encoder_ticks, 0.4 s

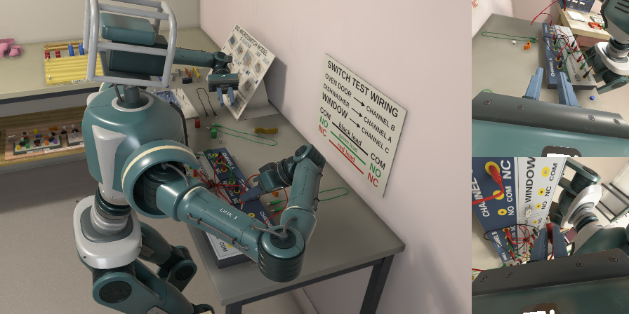R joints 86 63 -84 118 135 -92 -54, 275 -175 989, -58 40 -71, -79 -47 38, 11. L joints 99 76 -111 81 163 -91 76, 402 332 997, -17 -92 -35, -98 18 0, 27. Torso joints 351. Base. Camera -98 -1016 1750, 31 76 -57, 93 -35 3
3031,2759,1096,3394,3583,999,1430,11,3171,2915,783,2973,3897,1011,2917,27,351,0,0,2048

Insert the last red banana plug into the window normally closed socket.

2896,2768,1111,3481,3483,1049,1048,0,3169,2915,782,2973,3897,1012,2914,27,353,0,0,2048
